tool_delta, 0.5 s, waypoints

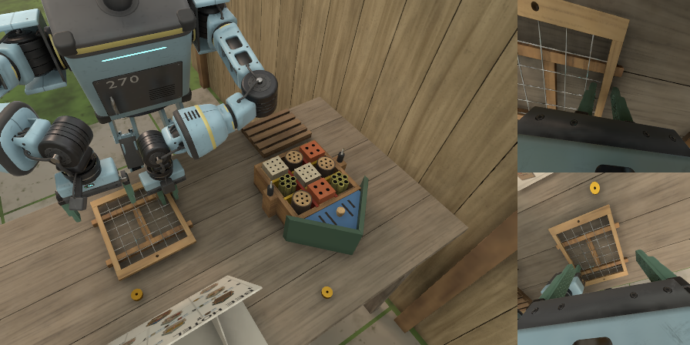R -333 651 427, 0 100 0, -90 0 -43, 110. L -242 824 573, 0 100 0, 85 0 52, 27. Base. Camera 1651, 2 77 63, 100 -2 0

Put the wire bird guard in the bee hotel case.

R500500500 L500500494500500499473 B500500500
